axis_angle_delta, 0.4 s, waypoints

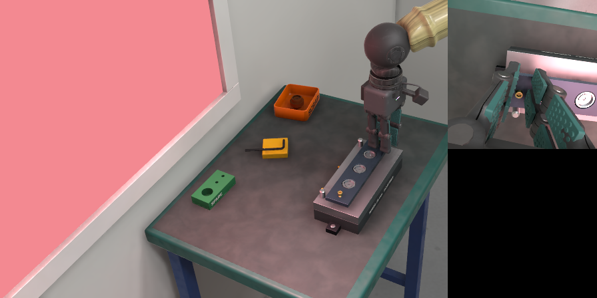R 703 -91 889, 0 0 -100, -5 100 0, 19. Camera 120 808 1746, 61 -48 -62, -69 -71 -13

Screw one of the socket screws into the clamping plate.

position: 0.6 -1.1 0.0; rotation: 0.00 0.00 1.00 48.2
